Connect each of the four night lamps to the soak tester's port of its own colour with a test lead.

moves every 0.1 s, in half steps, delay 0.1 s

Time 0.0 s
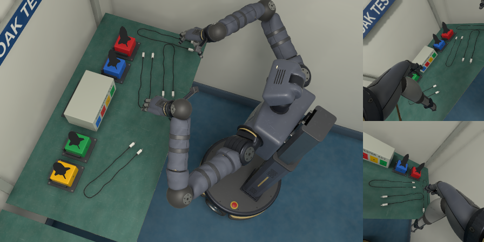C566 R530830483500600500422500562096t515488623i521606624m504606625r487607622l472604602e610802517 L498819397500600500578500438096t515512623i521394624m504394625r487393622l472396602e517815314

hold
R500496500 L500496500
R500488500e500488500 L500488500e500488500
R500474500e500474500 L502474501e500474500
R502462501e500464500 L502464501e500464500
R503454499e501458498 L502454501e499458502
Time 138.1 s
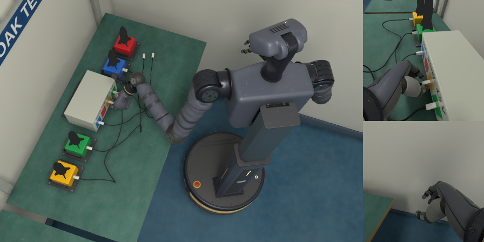C566 R605876521440577524538500593023t515521625i515573625m506544574r490540566l479540559e691868449 L436898447449579533523476594002t517464624i515438626m507455562r490457556l478458551e517872395

L534466497499520502500t499515500i500487499m500501507r500504503l501503503
L542472514497530501500t498513501i499490500m500501505r500501505l500501504
L550480535497538503500i500495500m500502508r500501504l500501503e506488461
L554488551497546503500t499503500m499500506r500500506l500499504e500486463
L552494568498550506500m499500505r500501505l501501504e494490478
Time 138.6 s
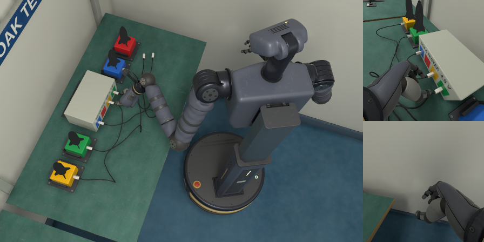C566 R605876521440577524538500593023t515521625i515573625m506544574r490540566l479540559e691868449 L448891451458579544548478585022t515479625i515426625m507457570r490459561l478460555e520870386

L548498581498550506500r500500504l501501504e485492494
L541502593498546506500m500500501r500500502e476496511
L534508604499544508500e469500526
L531510607499544508500e468502534
L530508604499544508500e467500540
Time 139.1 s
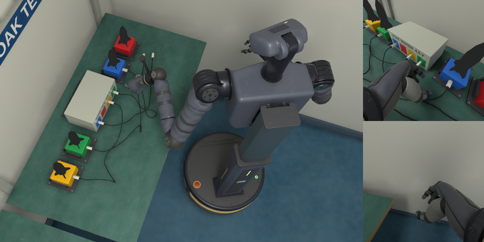C566 R605876521440577524538500593023t515521625i515573625m506544574r490540566l479540559e691868449 L460892477476578557582484556023t515479624i515426625m506456574r490460566l479461559e515868387

L530508604501544509500e466500544
L530510604501542509500e466498549
L529514601499540508500e472498551
L526518596501536509500e478498552
L523526584502530510500e487502545
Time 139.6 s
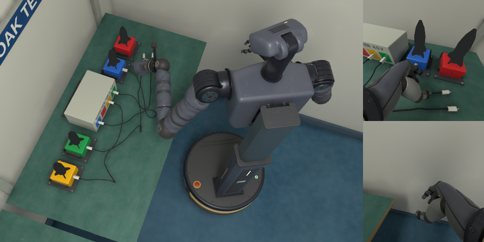C566 R605876521440577524538500593023t515521625i515573625m506544574r490540566l479540559e691868449 L468894503492578562597492523023t515479624i515426625m506456574r490460566l479461559e506868400

L520532570502524510500e496504540
L516528550503516508500
L511520535502510505500
L506510518501506503500
hold
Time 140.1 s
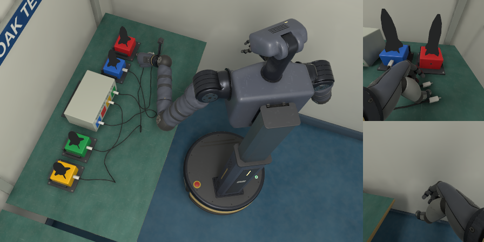C566 R605876521440577524538500593023t515521625i515573625m506544574r490540566l479540559e691868449 L474902521499577564600499503023t515479624i515426625m506456574r490460566l479461559e505869410

hold
hold
hold
L495512502t500496500i500504500
L491522505t500495500i500505500
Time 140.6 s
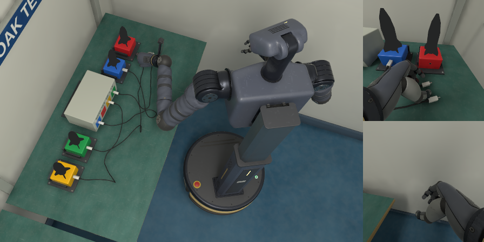C566 R605876521440577524538500593023t515521625i515573625m506544574r490540566l479540559e691868449 L474902521499576564600500502023t515479624i515426625m506456574r490460566l479461559e505869410

L490526504499498502500
L490526504t500496500i500505500
L495520502i500503499
L499512502t501488497i501513497m500500498r500500498l500500499
L500508500t500497499i500504499m500500501r499500500l501500500
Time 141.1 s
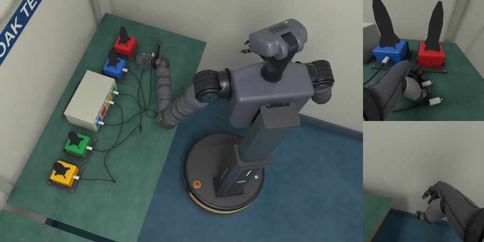C566 R605876521440577524538500593023t515521625i515573625m506544574r490540566l479540559e691868449 L472908522498577564600500502013t516473624i516433625m506456574r490460566l479461559e506870412

Lt500487497i501512497m500500499r500500498l500500498
Lt500480493i503518493m500500497r500500497l500500497
Lt500487496i502512496l501500497
Lt499492498i501507498m500500497r500500497l501499497
Lt500483494i502516494m500500497r500500497
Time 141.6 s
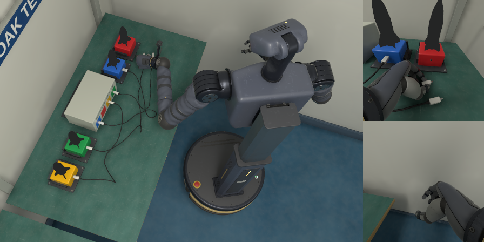C566 R605876521440577524538500593023t515521625i515573625m506544574r490540566l479540559e691868449 L472909523498577564600500502000t518464622i517442623m506456570r490460562l479461556e506870412

L498498499t500478490i503521490m500500497l500500498
L499478497t501475489i504524489m500500497r500499497l500500498e488494497
L498456490500496500500t501478491i503522490m500500497l500500498e484492491
L494450467501486498500t501486495i501515494m500500497r500499497l500499498
L488452441501478498500t501492498i501509497m500500497l500499498
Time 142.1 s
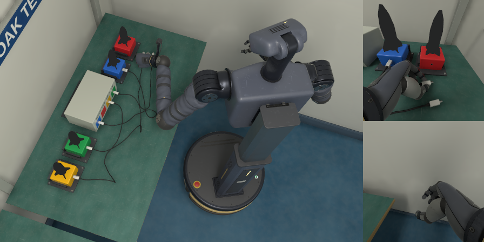C566 R605876521440577524538500593023t515521625i515573625m506544574r490540566l479540559e691868449 L471903521497577564600500505000t516464623i517443624m506456566r490459558l479460553e505869411

L483460419500468500500t501490497i501510497m500499498r500499498
L478470404501462498500t502486495i502514495l500499499e523504451
L478480395501460498500t502482493i502517493m500499499r499499499e524500445
L476486392500460500500t503480492i503520491r499498499e530500445
L476496392500460500500t503477490i503522489e534500447
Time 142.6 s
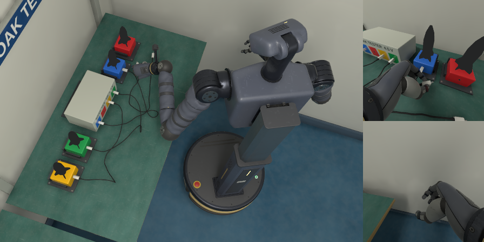C566 R605876521440577524538500593023t515521625i515573625m506544574r490540566l479540559e691868449 L465894496477576560593499537000t517464623i516443624m506455563r490458556l478458551e509870398

L475500391500462500500t503474488i505525487r500499500e535498448
L475502391500462500500e537496448
L476504392501462498500t503473488i504526487e536494452
L476504392501462498500e536492457
L474502393500462500500t502476490i504523489e534492460
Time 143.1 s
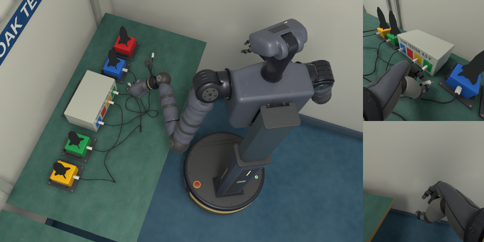C566 R605876521440577524538500593023t515521625i515573625m506544574r490540566l479540559e691868449 L458894465458576549574497567000t517463623i516443624m506455562r490457556l478458551e519869384

L474502393500462500500t502479492i504521491e532492466
L475502396500462500500t501484494i503517493e530492469
L474504398500462500500t500490497i502511496e527494477
L469506409498464499500e520498489
L460514441498468499500e498508514
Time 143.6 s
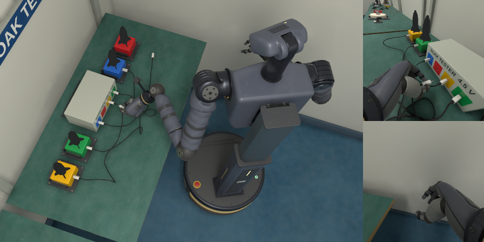C566 R605876521440577524538500593023t515521625i515573625m506544574r490540566l479540559e691868449 L450895435444576532545496589000t518464623i517442624m506455562r490457556l478458551e528866374

L452522480500472500500e479516539
L455522503500478500500
L466516509500484500500
L483508508
hold
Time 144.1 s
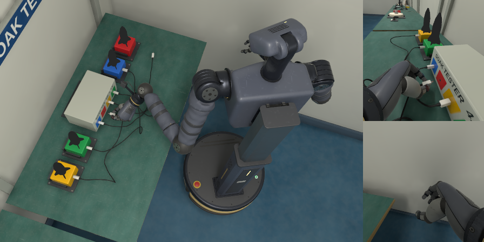C566 R605876521440577524538500593023t515521625i515573625m506544574r490540566l479540559e691868449 L439899431439577519525496597001t518464624i517442624m506455562r490457556l478458551e524869382

hold
hold
hold
L487500501498504499500
L478500501499510497500
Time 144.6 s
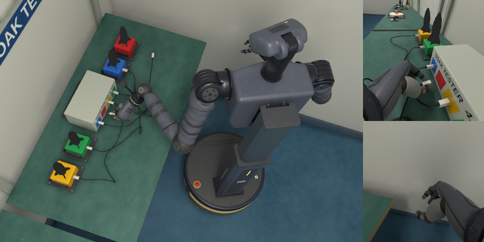C566 R605876521440577524538500593023t515521625i515573625m506544574r490540566l479540559e691868449 L439899431439577519526496597001t518464624i517442624m506455562r490457556l478458551e524870383

L477500503
L481500503
L487500505503500499500
L490500502508500497500
L491500501518500493500e499498493
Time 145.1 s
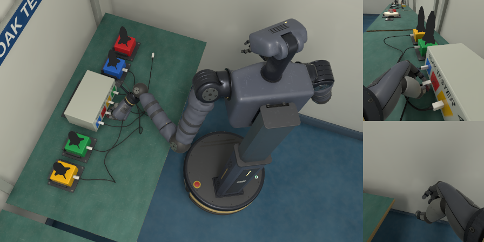C566 R605876521440577524538500593023t515521625i515573625m506544574r490540566l479540559e691868449 L434900432441577523530495595001t518464624i517442624m506455562r490457556l478458551e521869384

L492500499525500491500e505498489
L490500498530500491500t500487495i502513495e510498491
L489502500528500490500t501484494i503516493
L491502501518502494500t502481493i503519492
Lt503478491i503522490
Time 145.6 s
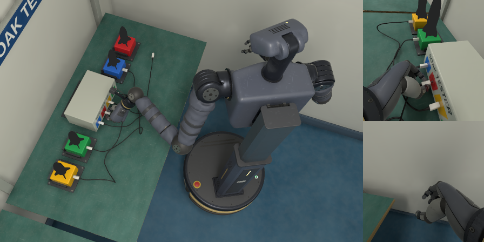C566 R606876520440577524538500593023t515521625i515573625m506544574r490540566l479540559e691868449 L433900432447575540528470591000t516464623i517443624m506455562r490457556l478458551e522869382

Lt503475489i503524488
Lt504473487i505527486
hold
L494502504504500500500
L492502503515500496500i505526487
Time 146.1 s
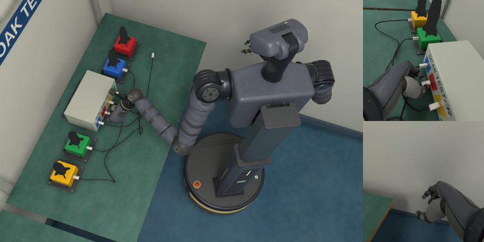C566 R605876521440577524538500593023t515521625i515573625m506544574r490540566l479540559e691868449 L432900432448574542528469591000t516463623i516443624m506455562r490457556l478458551e523869381

L488502502528500490500
L487504501535500489500
L488504502528500490500
L489500506502500501500e490498498
L491500511479500508500
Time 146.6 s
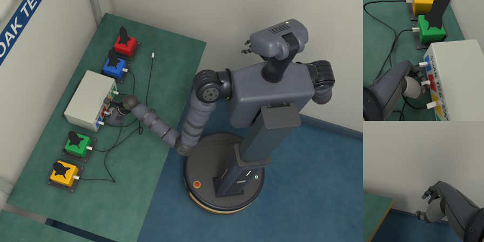C566 R606876520440577524538500593023t515521625i515573625m506544574r490540566l479540559e691868449 L432900432453567557524448582000t515463623i516443624m506455562r490457556l478458551e526869381

L490500513467502512500
L489500515464502513500t506474488i505527486
L490500513466500514500
L490500513466500514500
L489502515464500513500e469496517
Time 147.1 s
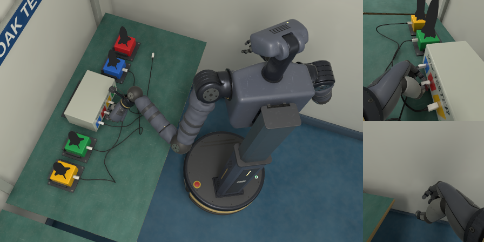C566 R606876520440577524538500593023t515521625i515573625m506544574r490540566l479540559e691868449 L431900432446576538528474592000t516463623i516442624m506455562r490457556l478458551e521869383

L489502515469500511500
L490502509482502507500
hold
hold
L490502504515500496500
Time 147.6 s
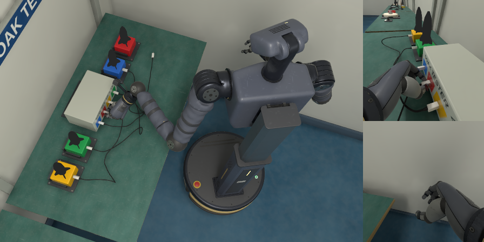C566 R606876520440577524538500593023t515521625i515573625m506544574r490540566l479540559e691868449 L431899433441578521530497595000t517463623i516442624m506455562r490457556l478458551e517868385

L487502501530500491500
L487502501535502489500
L487502501533502490500
L488502503520500493500
L489502506507500499500
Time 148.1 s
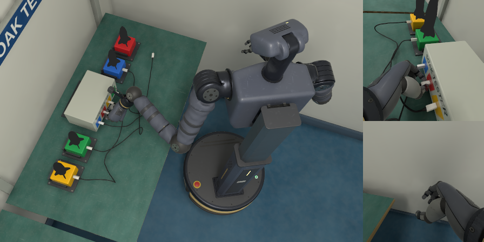C566 R606876520440577524538500593023t515521625i515573625m506544574r490540566l479540559e691868449 L430899432447575540528471591000t515463623i516443624m506455562r490457556l478458551e521869383

Lt507474488
hold
Lt506480492i504521491
L494502504t502493498i501507498
L497500501500500500500t500501500i500499500
L497502501t500502500i500498500
L503498499t500503500i500497500e497496492
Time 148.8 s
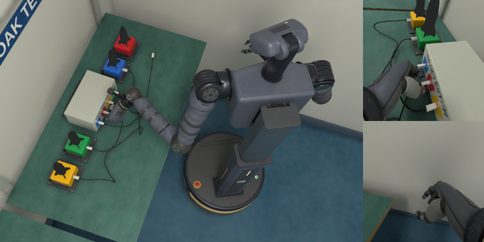C566 R605876521440577524538500593023t515521625i515573625m506544574r490540566l479540559e691868449 L431899432447575541528469591001t515465623i516442624m506455562r490457556l478458551e522869383

L513484490500504500500t500503500i500496500
L524468484498512499500t500513501i500487501m500501505r500502503l500501504
L540468498497522501500i499488501m500501504r500501503l500501503
L550474519497530501500i499492501m500501509r500502506l501502506
L561482546497540503500t500504500r500501504l500500503e518482462
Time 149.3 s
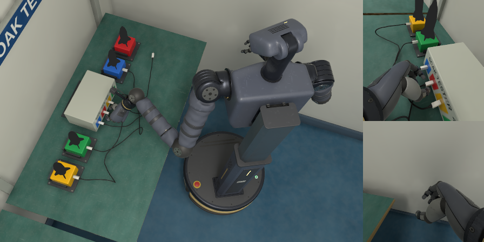C566 R605876521440577524538500593023t515521625i515573625m506544574r490540566l479540559e691868449 L436894431451575545536470588018t515475624i516429625m506456566r490458558l478459553e524867377

L568488566496546505500m500500506l500500503e510480465
L568494579496548505500r500500502l500500502e502488481
L561498591496546505500m500500502r500500502e490498498
L553502601498542506500r500500502e478506517
L547506605497540507500r500500502l501500501e471512531
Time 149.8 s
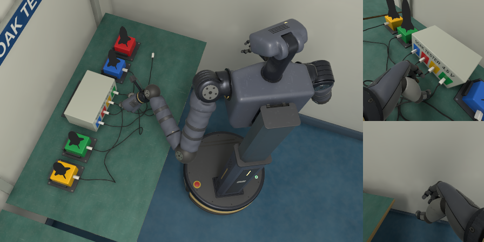C566 R605876521440577524538500593023t515521625i515573625m506544574r490540566l479540559e691868449 L454891450470576558570476567022t515479624i515427626m506457574r490459563l478460558e526863371

L546508607497538507500e468514539
L544508606499536508500e467514547
L543506608499536508500r500501501l500501501e465514550
L546506607497538507500e465512557
L544506606497538507500e468510560
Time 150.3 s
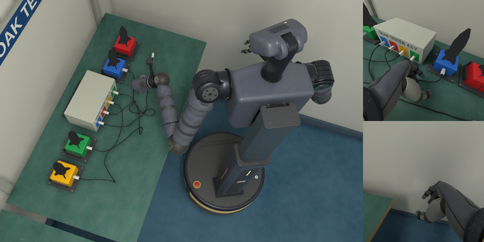C566 R605876521440577524538500593023t515521625i515573625m506544574r490540566l479540559e691868449 L467893481487576564591484538022t515479624i515427626m506457574r490459565l479461559e517867382

L544508606497536507500e470510565
L542512601499532508500e474508565
L539518593501530509500
L535524582500526511500
L530528572500520511500
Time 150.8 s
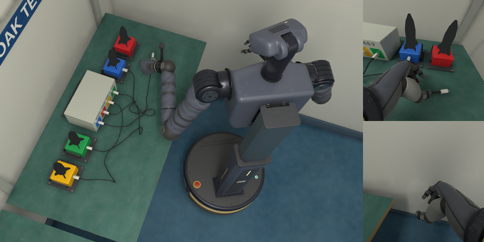C566 R605876521440577524538500593023t515521625i515573625m506544574r490540566l479540559e691868449 L480897509501577564599492507022t515479624i515427626m506457574r490460566l478461560e510870400

L524526556502514510500
L518520538501510507500
L512510518
hold
L500500500e494498499
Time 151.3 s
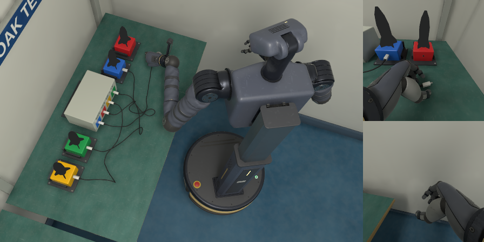C566 R605876521440577524538500593023t515521625i515573625m506544574r490540566l479540559e691868449 L486902523503577564600500494022t515479624i515427626m506457574r490460566l478461560e512872410

hold
hold
hold
L496510500t500497501i500506500
L492520503502500501500t500496501
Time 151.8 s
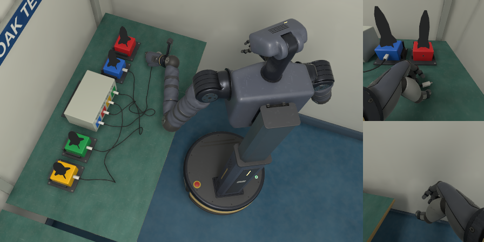C566 R605876521440577524538500593023t515521625i515573625m506544574r490540566l479540559e691868449 L486903523503577564600500495022t515479624i515427626m506457574r490460566l478461560e511872410

L491524505t500495500i500506499
L491524505t500498499
L494518504t501492498i501509498m500500499r500500499l501500499
L497510501t500498500i500501500m500499500r500499500l501500500
L501506498t500492498i501506498m500500499r500500499l500500499
